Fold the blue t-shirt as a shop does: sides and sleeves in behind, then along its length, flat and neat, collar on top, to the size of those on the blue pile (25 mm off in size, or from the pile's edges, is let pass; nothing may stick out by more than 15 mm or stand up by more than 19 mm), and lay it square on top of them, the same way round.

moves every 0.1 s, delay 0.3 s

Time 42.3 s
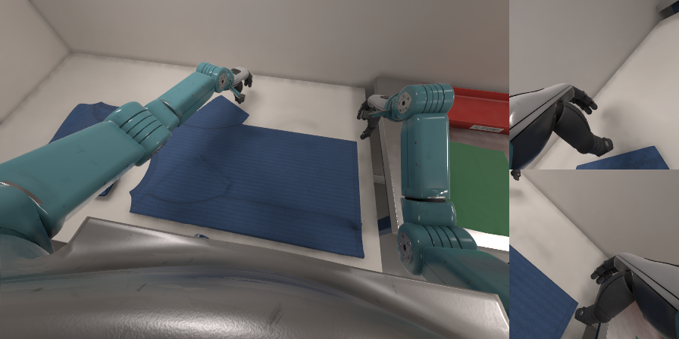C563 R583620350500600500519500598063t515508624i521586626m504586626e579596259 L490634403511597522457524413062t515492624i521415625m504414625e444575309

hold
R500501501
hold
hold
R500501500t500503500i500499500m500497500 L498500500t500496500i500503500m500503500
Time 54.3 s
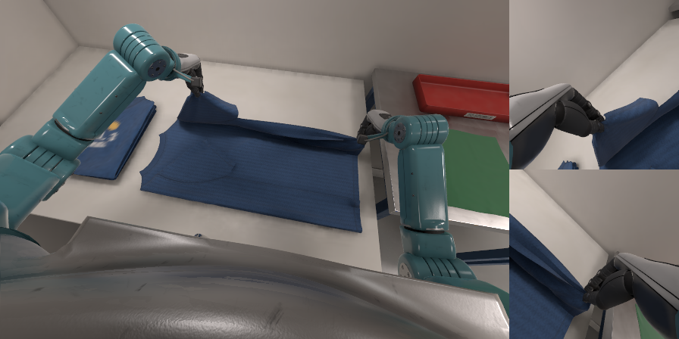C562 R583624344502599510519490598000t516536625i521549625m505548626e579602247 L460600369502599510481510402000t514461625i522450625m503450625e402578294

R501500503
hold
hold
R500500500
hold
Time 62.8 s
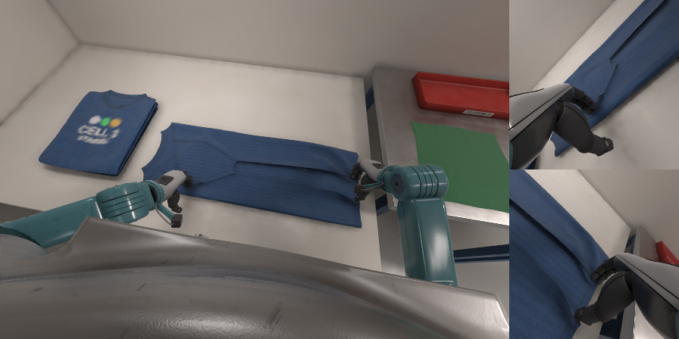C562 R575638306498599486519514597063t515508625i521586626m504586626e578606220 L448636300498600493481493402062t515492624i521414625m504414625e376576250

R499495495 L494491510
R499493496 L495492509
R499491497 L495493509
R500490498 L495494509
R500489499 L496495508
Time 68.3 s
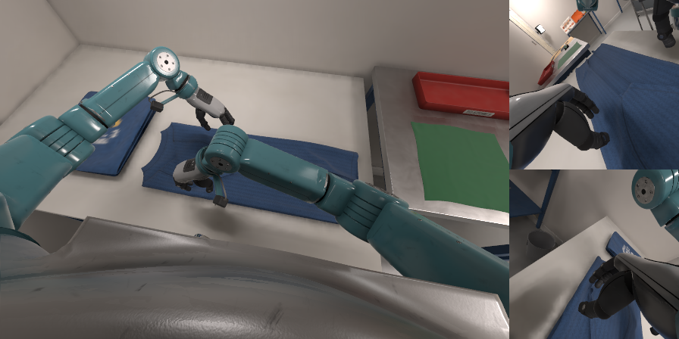C562 R460625303501600500402501519041t515519625i521575626m504575626e550587275 L470625353500600500402500519040t515481624i521426625m504426626e408575302

B500501500
B501508500
B503521500
B504535500
B505547500
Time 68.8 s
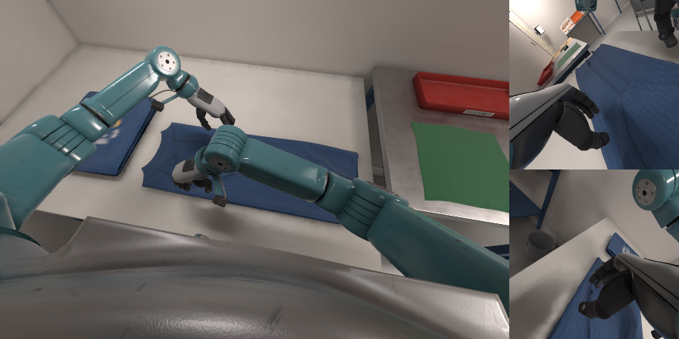C562 R460625303500600500402500519041t515519625i521575626m504575626e550587275 L470625353500600500402500519040t515481624i521426625m504426626e409575302

B506554500
B507558500
R500500500 B507557500
B506552500
B505542501
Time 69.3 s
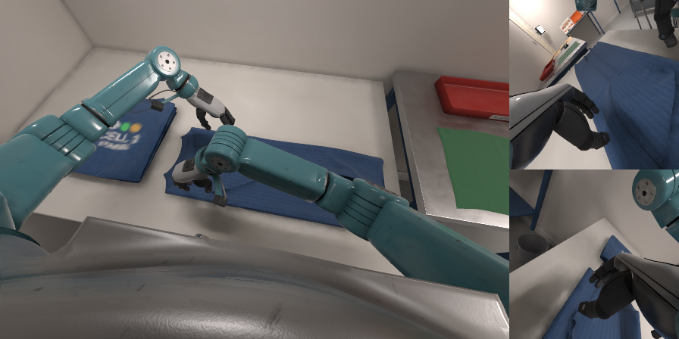C562 R460625303500600500402500519041t515519625i521575626m504575626e553587275 L470625353500600500402500519040t515481624i521426625m504426626e412574301

B503530501
B502516500
hold
hold
hold
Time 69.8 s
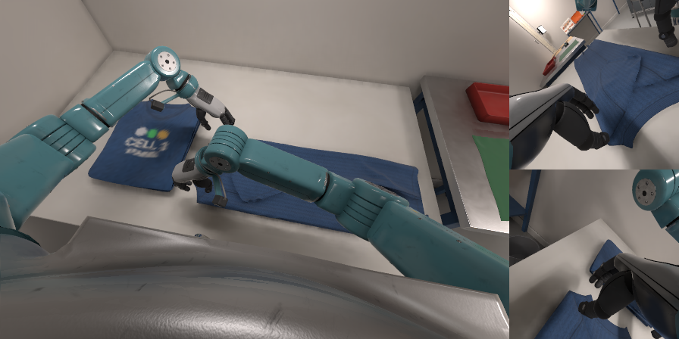C562 R460625302500600500402500519041t515519625i521575626m504575626e552587275 L470625353500600500402500519040t515481624i521426625m504426626e410574301

hold
hold
hold
hold
R502501499t500495500i500504500m500504500 L503501499t500505500i500494500m500494500
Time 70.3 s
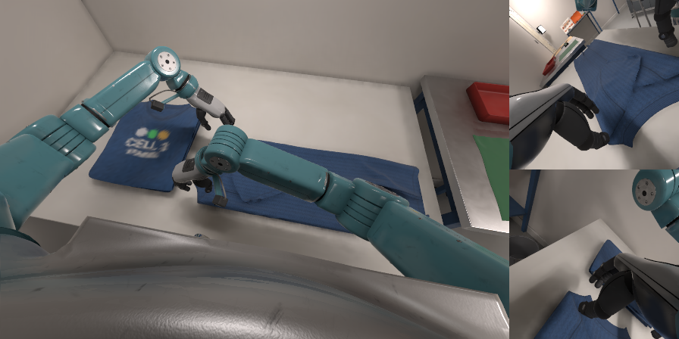C562 R460625303500600500402500519041t515519625i521575626m504575626e551587275 L470625353500600500402500519040t515481624i521426625m504426626e409575302

R506501499t500490500i500510500m500510500e509497504 L506501498t500511500i500489500m500489500
R511502498t500485500i500515500m500515500e516494507 L511502497t500516500i500484500m500484500
R516503497t500483500i500517500m500517500e520494507 L516504496t500518500i500483500m500483500
R520505496t500482499i500518499m500518499e523498502 L521505495t500518500i500483500m500482500
R523505495t500483498i500515498m500517499 L524505494t500516499i500488500m500484500
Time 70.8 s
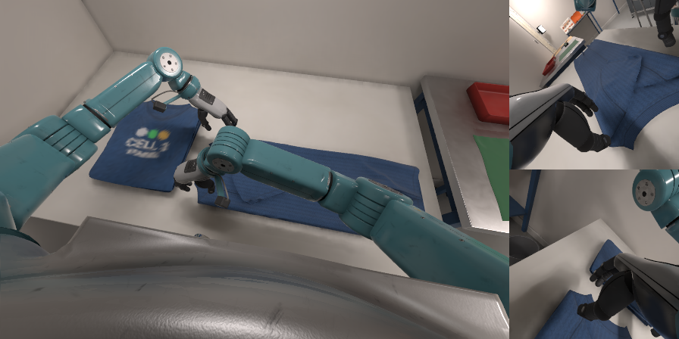C562 R462625302500600500402500519059t515510625i521584626m504584626e554586277 L472625352500600500402500519060t515490624i521415625m504415626e410575302

R526506494i500510498 L527505493i500492499
R528507494 L530506492i500496499
R530507494 L531507492
R530506494 L531507492
R530506494 L530507492
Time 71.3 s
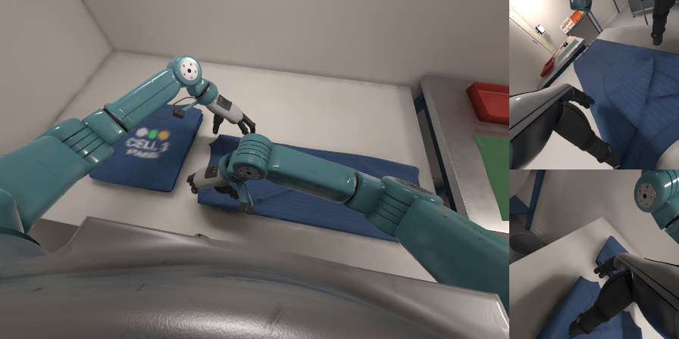C562 R475628299500600500402500519096t515488623i521605624m504606625e567587275 L486628349500600500402500519096t515511623i521396625m504394626e417578303

R529507494 L530506492
R527507494 L528506493
R525505495 L526506493
R521504496 L522504495
R517504497 L518503496
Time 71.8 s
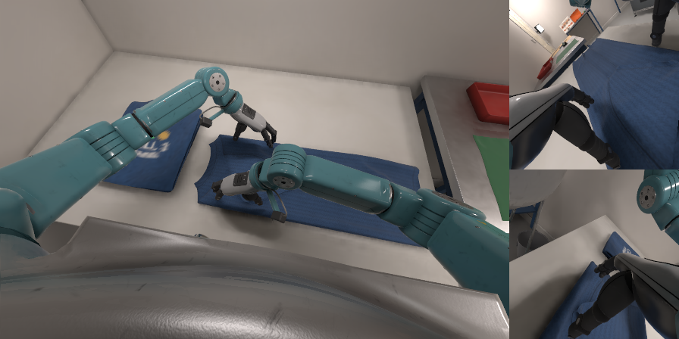C562 R490632296500600500402500519096t515488623i521606624m504606625e582588269 L501632344500600500402500519096t515512623i521395624m504394626e427581304

R513504498 L513503497
R508502498 L508502497
R504502499 L504502499
R501504500 L501504500
R500507500 L500506500
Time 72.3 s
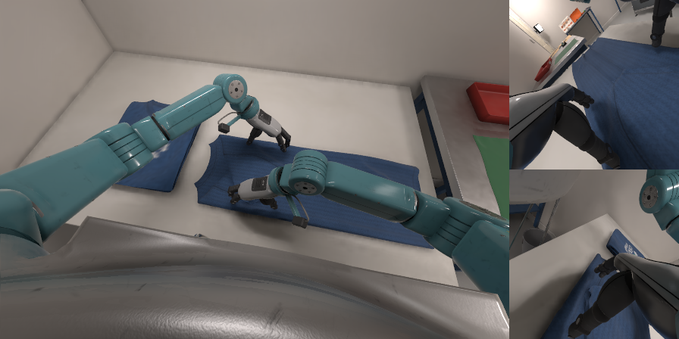C562 R499634294500600500402500519096t515488623i521606624m504606625e589587265 L510634342500600500402500519096t515512623i521395624m504394626e433582304

R500509500 L500508500
R500511500 L500510500
R500512500 L500510499
R500512500 L500510500
R500510500 L500509500
